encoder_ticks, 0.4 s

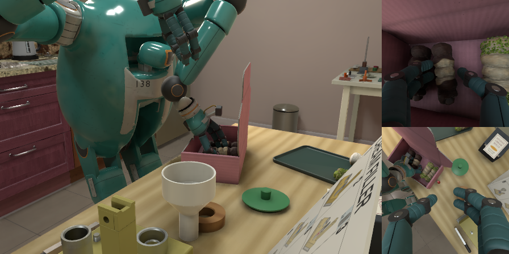R joints 78 69 -33 108 103 -94 81, 457 -182 335, 15 37 -92, 93 -38 0, 28, tips 0 -23 145, 12 22 146, -12 22 146. L joints 118 8 -122 105 -94 72 53, 367 60 32, 32 48 -81, 48 -83 -30, 40, tips 0 29 146, 12 -29 147, -12 -27 146. Torso joints 471. Base. Camera 959 -701 403, -65 70 -30, 73 68 0
2939,2833,1675,3276,3218,980,2971,28,0,-23,145,12,22,146,-12,22,146,3391,2144,657,3241,977,2870,2655,40,0,29,146,12,-29,147,-12,-27,146,471,0,0,2048

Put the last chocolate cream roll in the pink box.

2937,2832,1674,3275,3217,981,2971,28,0,-24,145,12,22,146,-12,22,146,3415,2176,652,3281,978,2861,2655,41,0,30,146,12,-29,147,-12,-28,146,472,0,0,2048
